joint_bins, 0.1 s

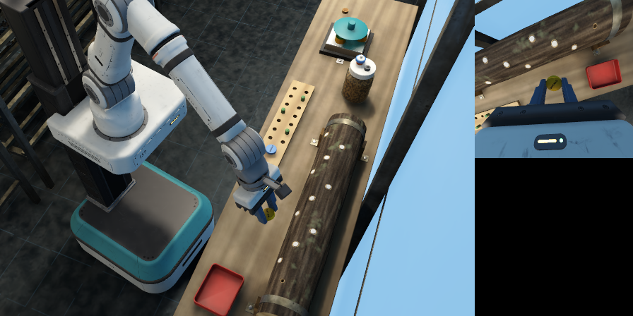R joints 11 21 103 7 40 -11, 623 -95 176, 30 3 -95, -9 -99 -5, 30. Torso joints 478. Base. Camera 839 -567 1161, -30 47 -83, 84 54 0

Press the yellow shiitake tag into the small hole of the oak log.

135 133 118 137 131 104 0 128 128 128 128
